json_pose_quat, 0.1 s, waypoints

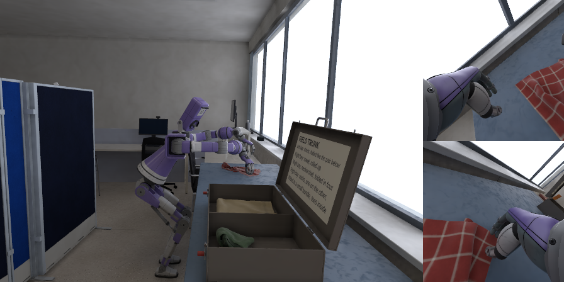R 636 14 23, 2 -3 -100, 55 -83 4, 31, tips 15 24 124, 21 70 125, 4 70 125, -12 70 122. L 671 308 132, 7 -1 -100, -99 14 -7, 32, tips 15 -23 124, 21 -70 126, 4 -70 125, -13 -71 122. Base. Camera 301 -2166 543, 1 99 -12, 100 -1 3
{"right": {"position": [0.636, 0.014, 0.023], "rotation": [0.016, 0.958, 0.287, 0.007], "gripper": 0.031, "thumb": [0.015, 0.024, 0.124], "index": [0.021, 0.070, 0.125], "middle": [0.004, 0.070, 0.125], "ring": [-0.012, 0.070, 0.122]}, "left": {"position": [0.671, 0.308, 0.132], "rotation": [0.023, -0.655, 0.755, -0.029], "gripper": 0.032, "thumb": [0.015, -0.023, 0.124], "index": [0.021, -0.070, 0.126], "middle": [0.004, -0.070, 0.125], "ring": [-0.013, -0.071, 0.122]}, "base": [0.000, 0.000, 0.000]}

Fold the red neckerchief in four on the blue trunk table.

{"right": {"position": [0.636, 0.015, 0.018], "rotation": [0.017, 0.957, 0.291, 0.005], "gripper": 0.030, "middle": [0.004, 0.069, 0.125], "ring": [-0.012, 0.071, 0.122]}, "left": {"position": [0.671, 0.308, 0.133], "rotation": [0.028, -0.656, 0.754, -0.031], "middle": [0.004, -0.069, 0.125]}, "base": [0.000, -0.001, 0.000]}
